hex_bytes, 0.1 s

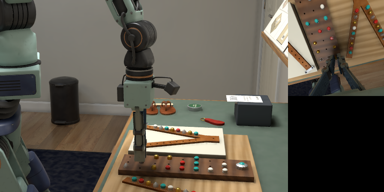R -8 430 1035, 1 100 -1, -13 -1 -99, 11. Base. Camera 498, 0 27 96, 100 0 0

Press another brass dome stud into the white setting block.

7EA6F87D27FE802852FFF800800800
